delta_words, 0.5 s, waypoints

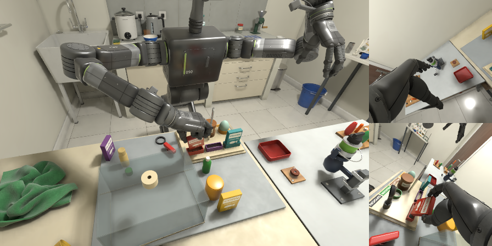R 46 419 435, 21 97 11, 95 -23 23, 52, tips 15 12 125, 24 79 125, 7 80 125, -10 42 56, -22 42 51. L 444 224 585, 0 100 0, -31 0 95, 96, tips 15 12 123, 21 -106 124, 4 -106 125, -13 -107 122, -28 -104 102. Base. Camera 550, 2 64 77, 100 -2 0

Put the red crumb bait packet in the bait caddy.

R left 3 down 9 near 4 tipaway 0 close 15t501518498i499491499m499491498r500500500l500500500 L right 0 tipaway 0 B499500500
